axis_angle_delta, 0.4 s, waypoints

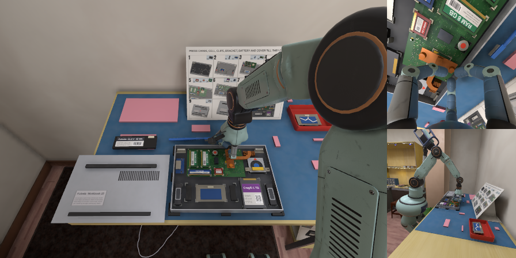R 430 74 40, 0 0 -100, 100 -1 0, 15, tips 0 -16 132, 13 8 131, -13 7 132. Base. Head 0 52. Camera 50 210 648, 62 0 -79, 0 -100 0

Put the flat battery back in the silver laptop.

position: 0.0 0.2 0.3; rotation: -0.18 0.98 -0.05 0.1; gripper: 2.8; thumb: 0.0 -0.7 0.0; index: 0.8 0.4 0.1; middle: -0.7 0.4 0.1
base: 0.0 0.0 0.0
